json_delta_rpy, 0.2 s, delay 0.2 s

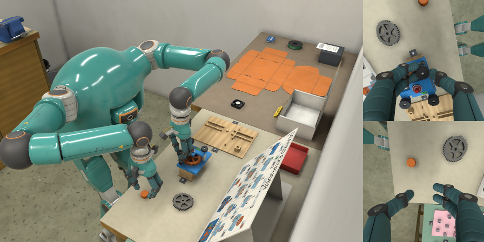R 453 -235 967, -1 0 -100, 98 21 -1, 35, tips 0 -27 145, 12 26 146, -12 25 146. L 442 -33 967, 0 0 -100, -96 28 0, 18, tips 0 18 145, 12 -17 147, -12 -17 147. Base. Camera 937 -682 1783, -46 62 -64, 80 61 1

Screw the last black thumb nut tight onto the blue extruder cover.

{"right": {"position": {"x": -8.5, "y": 7.7, "z": -12.3}, "rotation": {"roll": 0.4, "pitch": 0.3, "yaw": 17.0}}, "left": {"position": {"x": -0.9, "y": 6.9, "z": 27.8}, "rotation": {"roll": 0.0, "pitch": -0.1, "yaw": 0.6}, "grip": 0.23, "thumb": {"thumb_x": 0.0, "thumb_y": 3.3, "thumb_z": 0.0}, "index": {"index_x": 0.0, "index_y": -1.6, "index_z": -0.1}, "middle": {"middle_x": 0.0, "middle_y": -3.1, "middle_z": -0.3}}}
